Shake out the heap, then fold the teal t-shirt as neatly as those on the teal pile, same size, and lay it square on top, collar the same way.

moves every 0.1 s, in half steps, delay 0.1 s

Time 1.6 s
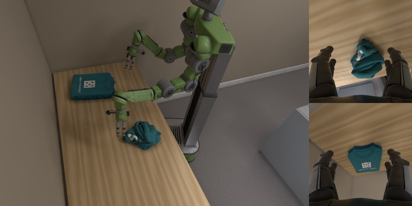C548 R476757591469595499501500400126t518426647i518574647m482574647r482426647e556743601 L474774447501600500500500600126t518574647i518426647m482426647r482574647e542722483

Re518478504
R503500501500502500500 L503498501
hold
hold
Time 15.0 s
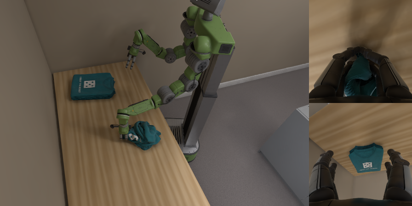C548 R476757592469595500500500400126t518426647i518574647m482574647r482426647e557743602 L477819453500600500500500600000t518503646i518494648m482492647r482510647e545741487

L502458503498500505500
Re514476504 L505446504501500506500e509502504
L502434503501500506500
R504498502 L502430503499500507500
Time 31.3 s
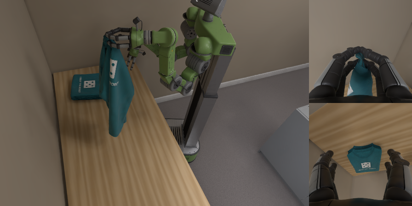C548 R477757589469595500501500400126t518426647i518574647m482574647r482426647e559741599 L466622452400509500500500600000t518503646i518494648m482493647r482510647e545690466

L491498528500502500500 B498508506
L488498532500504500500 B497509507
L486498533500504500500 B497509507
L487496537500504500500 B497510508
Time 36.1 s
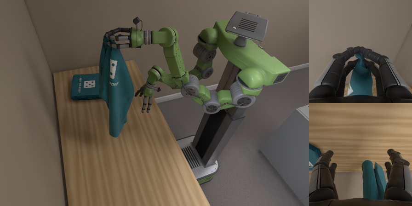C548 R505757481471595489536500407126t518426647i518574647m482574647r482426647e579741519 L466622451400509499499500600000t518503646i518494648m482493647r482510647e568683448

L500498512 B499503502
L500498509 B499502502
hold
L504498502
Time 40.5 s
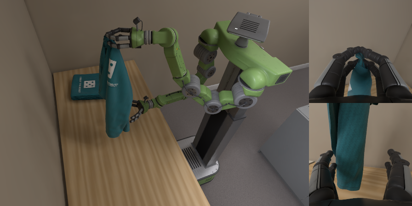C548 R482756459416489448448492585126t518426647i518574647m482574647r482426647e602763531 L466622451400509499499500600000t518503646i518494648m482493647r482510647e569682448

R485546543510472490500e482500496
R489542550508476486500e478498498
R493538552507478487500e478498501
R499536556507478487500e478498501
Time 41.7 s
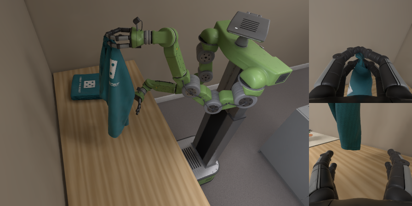C548 R483778489446513417416498554126t518426647i518574647m482574647r482426647e593762533 L466622452400509499499500600000t518503646i518494648m482493647r482510647e569682448

R517512530502492496500
R514510524502494496500
R513506518502496496500
R509502511
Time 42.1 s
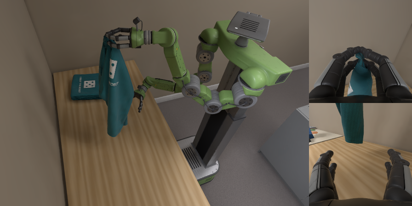C548 R486782496451516414413500549126t518426647i518574647m482574647r482426647e592762534 L466622452400509499499500600000t518503646i518494648m482493647r482510647e569682447

R506500503502498499500
hold
R502498499
hold
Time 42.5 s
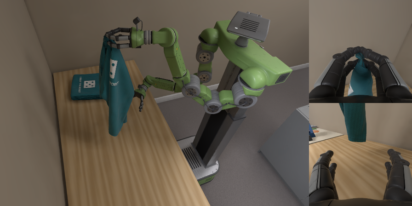C548 R487782498453518414412500548126t518426647i518574647m482574647r482426647e592762534 L466622452400509499499500600000t518503646i518494648m482493647r482510647e569682447

hold
hold
hold
R505496497
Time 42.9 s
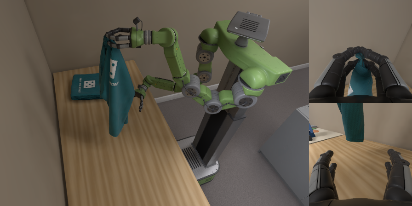C548 R487782498453518414412500548126t518426647i518574647m482574647r482426647e591762534 L466622452400509499499500600000t518503646i518494648m482493647r482510647e569682447

R504496495
hold
hold
hold
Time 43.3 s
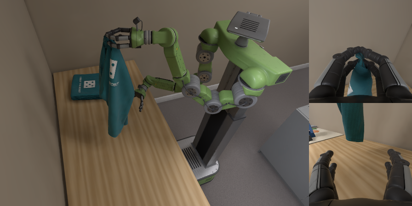C548 R487782497453518414412500548126t518426647i518574647m482574647r482426647e592762534 L466622452400509499499500600000t518503646i518494648m482493647r482510647e569682447

hold
hold
hold
hold
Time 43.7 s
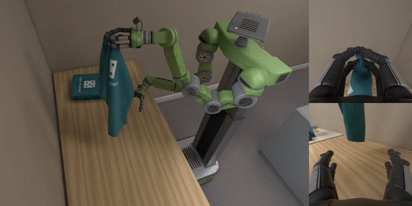C548 R487782497453518414412500548126t518426647i518574647m482574647r482426647e592762534 L466622452400509499499500600000t518503646i518494648m482493647r482510647e569682447

hold
hold
hold
hold
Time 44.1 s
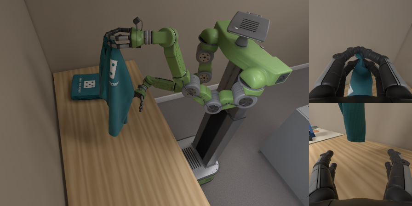C548 R487782497453518414412500548126t518426647i518574647m482574647r482426647e592762534 L466622452400509499499500600000t518503646i518494648m482493647r482510647e569682447

hold
hold
hold
hold
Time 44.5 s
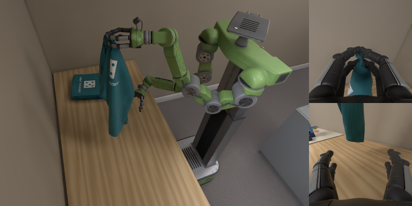C548 R487782497453518414412500548126t518426647i518574647m482574647r482426647e592762534 L466622452400509499499500600000t518503646i518494648m482493647r482510647e569682447

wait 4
R503498498500498500500t500502500i500498500m500498500r500502500 L506498499500504500500
Rt500507500i500493500m500493500r500507500 L509498500500508500500
R503498498500496500500t500512500i500488500m500488500r500512500 L511498499500512500500
R502496496501494502500t500511500i500489500m500489500r500511500 L512496498500516500500
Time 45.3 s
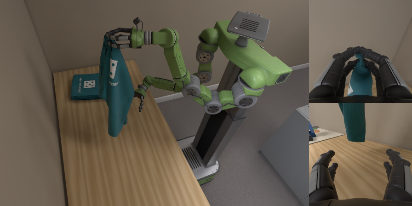C548 R487782497453518413412500547122t518431647i518569647m482569647r482431647e591762534 L466622452400509503503500600000t518503646i518494648m482493647r482511647e569682447

R502496496501492502500t500508500i500489500m500489500r500511500 L512496498500520500500
R502496496500490500500t500506500i500489500m500489500r500511500 L513498499501524502500
R501496497500490500500t500505500i500489500m500489500r500511500 L513498499501524502500
R501496497502492499500t500506500i500489500m500489500r500511500 L513496499500524500500
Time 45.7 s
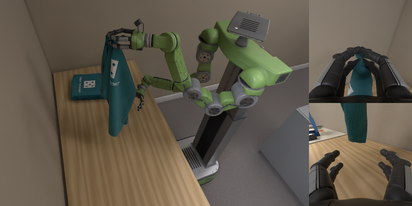C548 R487782497459518411409500542095t518443647i518554647m482554647r482446647e589761535 L468622452402509517517500599000t518503646i518494648m482494647r482511648e569683442

R502496496502492499500t500507500i500489500m500489500r500511500 L513498499500524500500
R502496496500492500500t500508500i500489500m500489500r500511500 L516498500500524500500
R502496496500490500500t500508500i500496500m500496500r500504500 L513498499500522500500
R502496496501490502500t500509500i500495500m500495500r500505500 L513498499500522500500
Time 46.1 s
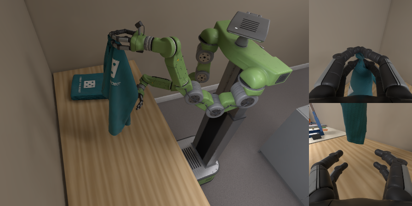C548 R487782496464518408407500537074t518452647i518541647m482541647r482459647e585761536 L470622453406509533533500594000t518503646i518494648m482494647r482511648e570682436

R502494496503492501500t500509500 L512498500500524500500
R502496496502492499500t500500499i500494499m500494499r500506499 L513498499500524500500
R501496497500492500500t500509499i500482497m500482497r500518497 L514498501500524500500
R502496496500492500500t500502500i500498500m500498500r500502500 L513498499500522500500
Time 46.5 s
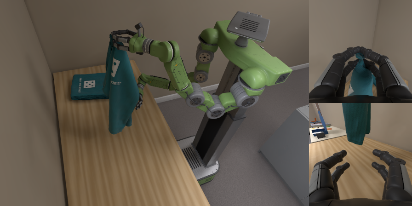C548 R487781495470519407405500531061t518459647i518536646m482536646r482464646e582760536 L472622454412509547548500588000t518503646i518494648m482494647r482511648e570681431

R502496496500492500500t500503501i500505501m500505501r500495501 L513496499500522500500
R502494496503490501500t500499500i500509501m500509501r500491501 L514498501500524500500
R502498496503490501500 L514498501500524500500
R501496497500492500500 L512498500500524500500m500536475
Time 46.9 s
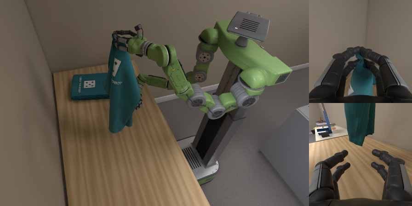C548 R487781495476520405403499524058t518463647i518537647m482536647r482464647e578759537 L474622455421509561561500579000t518503646i518494648m482495646r482511648e569679426

R502496496500492500500 L512498500500522500500
R502494496502492499500 L512498500500522500500
R502496496502490499500 L514498501500524500500
R502498496500490500500 L514496501500524500500
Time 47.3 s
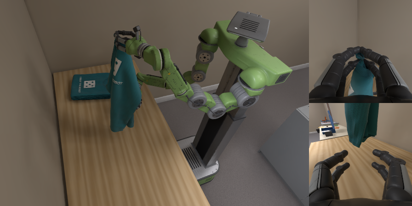C548 R487780494481520404402500519059t518463646i518537647m482537647r482463647e574757538 L476622456432509573573500568000t518503646i518494648m482495646r482512648e569675422

R501496497501492502500 L512498500500522500500
R502496496500494500500 L510498501500520500500
R503496498500494500500 L510498501500514500500
R503498498 L510498501501510502500
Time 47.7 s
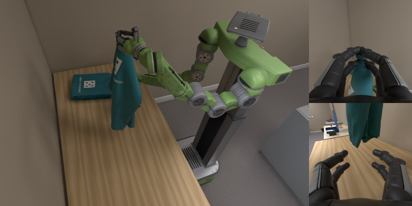C548 R487780493487520403401500513059t518463646i518537647m482537647r482463647e571756538 L478622456444509582583500557000t518503646i518494648m482495646r482512648e568670420

L509498500501506502500
L506498499
hold
hold
hold
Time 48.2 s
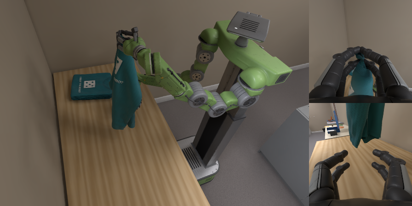C548 R487780493488520403401500512059t518463646i518537647m482537647r482463647e570756538 L479622456446509584584500554000t518503646i518494648m482495646r482512648e567669419

hold
L507500496
hold
hold
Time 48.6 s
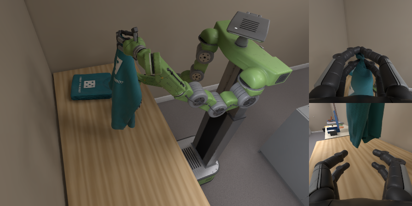C548 R487780493488520403401500512059t518463646i518537647m482537647r482463647e570756538 L479622456446509584584500554000t518503646i518494648m482495646r482512648e567669419

hold
hold
hold
hold
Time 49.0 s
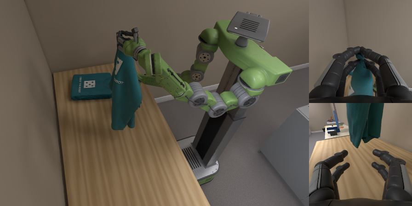C548 R487780493488520403401500512059t518463646i518537647m482537647r482463647e570756538 L479622456446509584584500554000t518503646i518494648m482495646r482512648e568669419

hold
hold
hold
hold
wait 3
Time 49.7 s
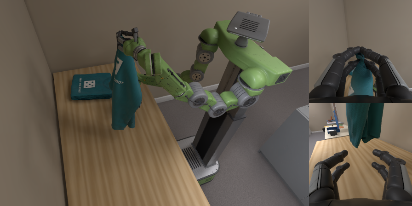C548 R487780493488520403401500512059t518463646i518537647m482537647r482463647e570756538 L479622456446509584584500554000t518503646i518494648m482495646r482512648e568669419

hold
R501496493500496500500t500502500i500498500m500498500r500502500
R497496483500492500500t500503500i500496500m500496500r500504500
R494496473500488500500t500511498i500484497m500484497r500516497
R492496465498486501500t500501500i500499500m500499500r500501500
R493496458497482499500t500509499i500488498m500488498r500512498
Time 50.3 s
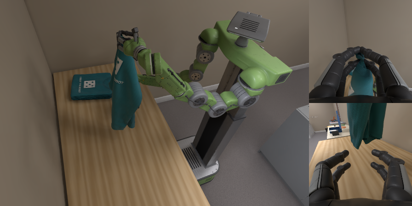C548 R487779490493520402400500507049t518467646i518532646m482532646r482468646e566754538 L479622456446509584584500554000t518503646i518494648m482495646r482512648e568669419

R495496455497482499500t500497501i500505501m500505501r500495501
R497496454498484501500i500504501
R501496453500488500500
R504496454
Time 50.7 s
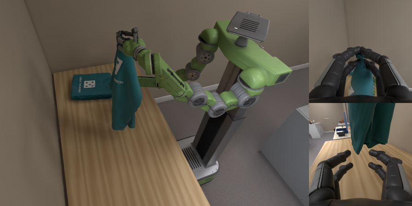C548 R485779482505518402400500495045t518469646i518530646m482530646r482470646e557750536 L479622456446509584584500554000t518503646i518494648m482495646r482512648e568669419

R507496455
R508496454
R511496455
R512500456
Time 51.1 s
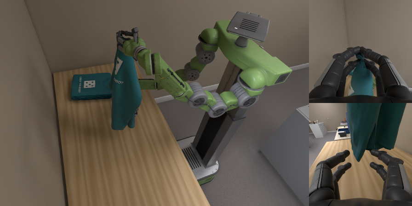C548 R485779472508518402400500492050t518467646i518533647m482533646r482467646e556750532 L479622456446509584584500554000t518503646i518494648m482495646r482512648e568669419

R511498459
R508498470
R509498479
hold
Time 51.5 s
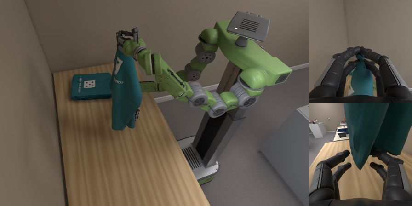C548 R487779464508518402400500492050t518467646i518533647m482533646r482467646e558751529 L479622456446509584584500554000t518503646i518494648m482495646r482512648e568669419

hold
hold
hold
hold
hold
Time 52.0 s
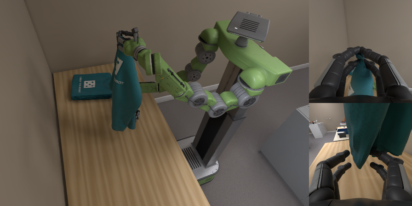C548 R487779463508518402400500492050t518467646i518533647m482533646r482467646e558751529 L479622456446509584584500554000t518503646i518494648m482495646r482512648e568669419

R503498498
hold
hold
hold
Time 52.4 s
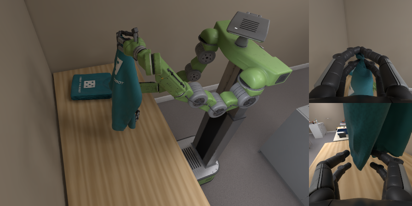C548 R487779462508518402400500492050t518467646i518533647m482533646r482467646e558751529 L479622456446509584584500554000t518503646i518494648m482495646r482512648e568669419

hold
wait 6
Rt500502500i500498500m500498500r500502500
R503498498t500505500i500495500m500496500r500504500
R504498495i500495500m500496500r500504500
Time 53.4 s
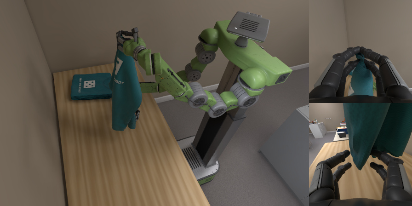C548 R487779462508518402400500492048t518468646i518532647m482532646r482468646e558751529 L479622456446509584584500554000t518503646i518494648m482495646r482512648e568669419

R503498494t500505500i500495500m500496500r500504500
R503498494t500505500i500495500m500496500r500504500
R503500494t500505500i500495500m500496500r500504500
R503500494t500505500i500495500m500496500r500504500
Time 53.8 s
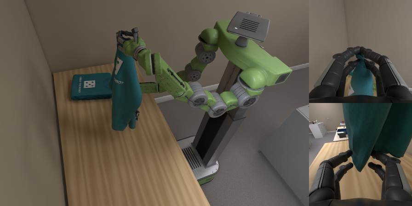C548 R487779461508518402400500492035t518475646i518526647m482527646r482473646e558751528 L479622456446509584584500554000t518503646i518494648m482495646r482512648e568669419

Rt500505500i500495500m500496500r500504500
Rt500505500i500495500m500496500r500504500
Rt500505500i500495500m500496500r500504500
Rt500505500i500495500m500496500r500504500
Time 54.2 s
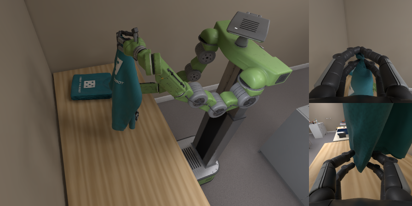C548 R487779461508518402400500492023t518481646i518520647m482522646r482478646e558751528 L479622456446509584584500554000t518503646i518494648m482495646r482512648e568669419

Rt500505500i500495500m500496500r500504500
Rt500505500i500495500m500496500r500504500
Rt500505500i500495500m500496500r500504500
Rt500505500i500495500m500496500r500504500
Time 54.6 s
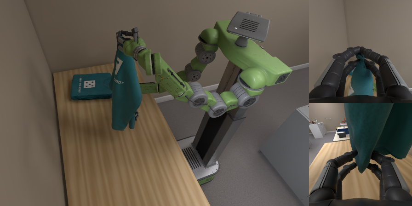C548 R487779461508518402400500492011t518487646i518514647m482518646r482482646e558751528 L479622456446509584584500554000t518503646i518494648m482495646r482512648e568669419

Rt500505500i500495500m500496500r500504500
Rt500505500i500494500m500496500r500504500
Rt500505500i500494500m500496501r500504501
Rt500506499i500493499m500496500r500504500
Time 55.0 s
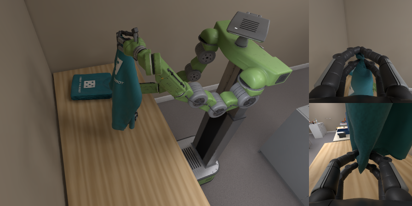C548 R487779461508518402400500492004t518491647i518511648m482513646r482487646e558751528 L479622456446509584584500554000t518503646i518494648m482495646r482512648e568669419

Rt500507499i500491498m500495500r500505500
Rt500503499i500496498m500494500r500506500
Rm500495500r500505500
Rm500494500r500506500
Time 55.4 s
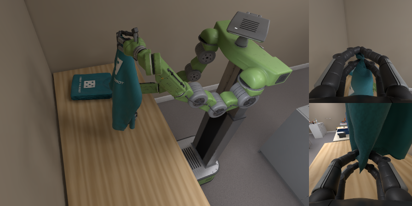C548 R487779461508518402400500492003t519492649i518511649m482509647r482491647e558751528 L479622456446509584584500554000t518503646i518494648m482495646r482512648e568669419

Rm500493499r500507499
Rm500492498r500508498
Rt500512494i500484492m500484492r500516492
Rt500521489i500470484m500471483r500529483
Rt500529483i500460474m500460472r500540472
Rt500529482r500539472
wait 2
Rt500528483r500539473
Rm500461473
hold
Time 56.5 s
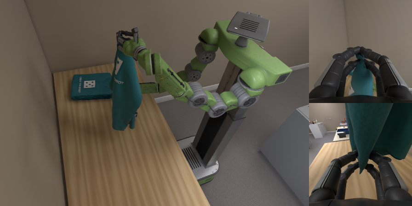C548 R487779461508518402400500492001t518493647i518510648m482508648r482492648e558751528 L479622456446509584584500554000t518503646i518494648m482495646r482512648e568669419

hold
hold
hold
hold
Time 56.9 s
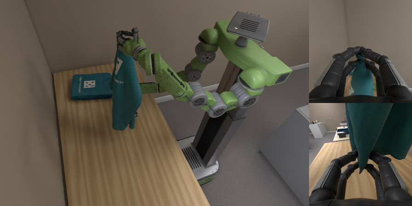C548 R487779461508518402400500492001t518493647i518510648m482508648r482492648e558751528 L479622456446509584584500554000t518503646i518494648m482495646r482512648e568669419

hold
hold
hold
hold
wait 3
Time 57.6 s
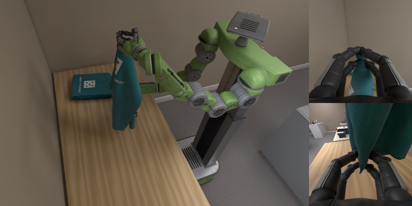C548 R487779461508518402400500492001t518493647i518510648m482508648r482492648e558751528 L479622456446509584584500554000t518503646i518494648m482495646r482512648e568669419

hold
hold
hold
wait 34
R499492510500502500500 L510500485499498498500
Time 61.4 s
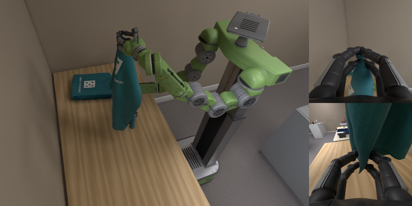C548 R487779461508518402400500492001t518493647i518510648m482507648r482492648e558751528 L479622456446509584584500554000t518503646i518494648m482495646r482512648e568669419

R492484523501504502500 L517500470499494498500
R485474538501508502500 L524502450499490498500
R479466549502512499500 L530506435499486498500
R475458558502514499500 L535508423499484498500
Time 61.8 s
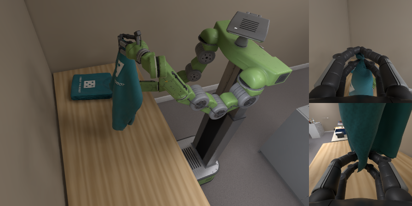C548 R485776466503518402400500497001t518493647i518510648m482508648r482492648e559751530 L482623448442510581581500558000t518503646i518494648m482495646r482512648e569671416

R473452559503514501500 L536510418497484499500
R472450557503514501500 L534514419496482498500
R472450557502514499500 L533518420498482497500
R471446555502514499500 L532520422498482497500
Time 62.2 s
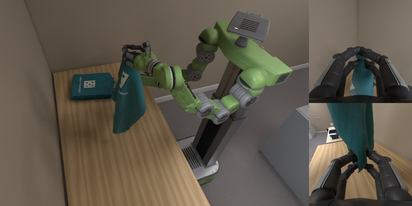C548 R478766478493520402400500507001t518493647i518510648m482508648r482492648e560750534 L488626431432512573573499568000t518503646i518494648m482495646r482512648e575676409

R471446551503514501500 L530520423496482498500
R473442545501514502500 L528522424496482498500
R475442542500514500500 L527524425498484497500
R477440536502516499500 L526526428498484497500
